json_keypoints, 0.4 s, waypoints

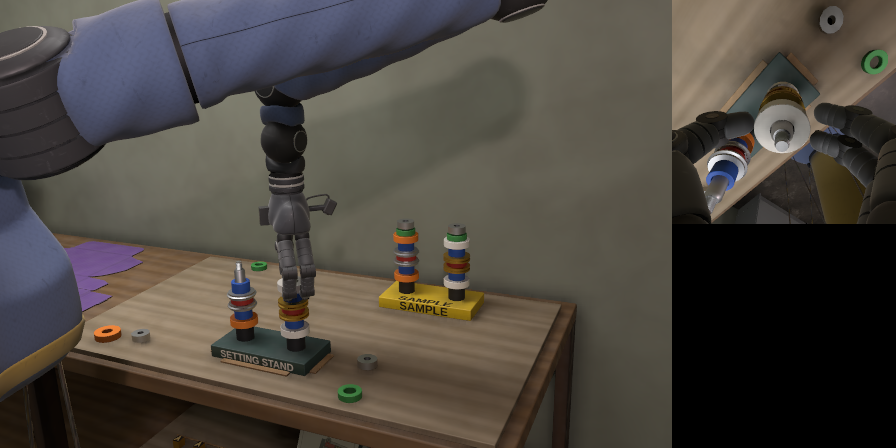R 542 -286 152, -1 0 -100, -81 -59 1, 56, tips 0 -41 165, 15 38 165, -15 38 165. Base. Camera -484 -818 612, 88 38 -29, 38 -92 -5
{"arm": {"points": [543.3, -286.6, 272.3, 573.0, -263.8, 152.1, 511.4, -308.5, 152.5], "thumb": [0.0, -40.7, 164.9], "index": [15.2, 37.9, 165.4], "middle": [-15.2, 37.8, 164.8]}, "base": [0.0, 0.0, 0.000]}

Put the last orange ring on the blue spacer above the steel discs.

{"arm": {"points": [541.0, -253.7, 332.1, 572.3, -229.7, 211.9, 507.5, -276.8, 212.3], "thumb": [0.0, -41.9, 167.9], "index": [15.2, 41.0, 169.9], "middle": [-15.2, 40.7, 169.6]}, "base": [0.0, 0.1, 0.001]}
